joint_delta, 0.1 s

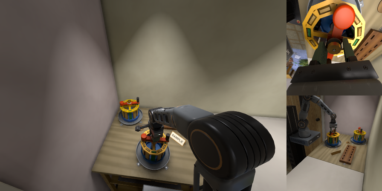R joints -25 12 121 0 47 89, 398 155 197, 0 0 -100, 90 44 0, 42. Torso joints 545. Base. Camera 27 177 769, 80 10 -59, 12 -99 0

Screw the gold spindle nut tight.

R501500501500500208500 B500500500
